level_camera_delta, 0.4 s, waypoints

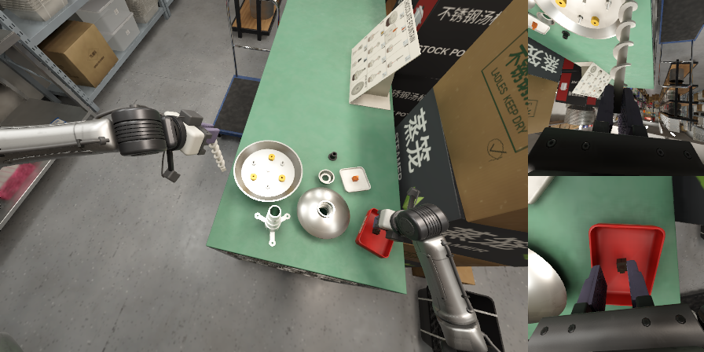R 383 644 134, 6 98 17, 94 0 -34, 30. L -135 404 310, 46 71 54, -76 0 65, 10. Base. Camera 715, 0 90 43, 100 0 0

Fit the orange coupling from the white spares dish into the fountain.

R478487641500458500500 L500499501500500500490 B500500500
